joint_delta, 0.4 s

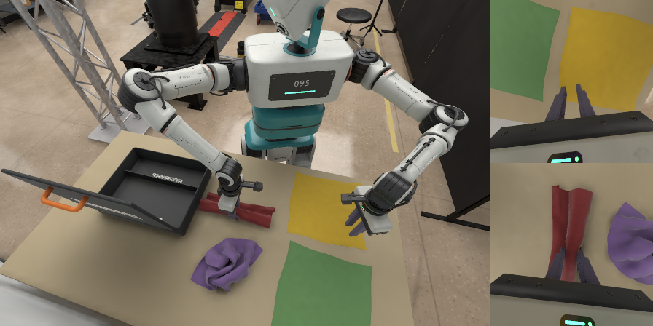R joints -60 137 34 118 -84 50 -7, 387 -250 22, -1 0 -100, 93 -37 -1, 30. L joints 84 28 -88 85 85 -88 -34, 513 132 70, 0 0 -100, -100 2 0, 25. Torso joints 395. Base. Camera 746 -230 780, -61 4 -79, 10 99 -2

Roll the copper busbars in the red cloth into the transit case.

R531492506513521521493490 L500501500501500500501501 B500500500
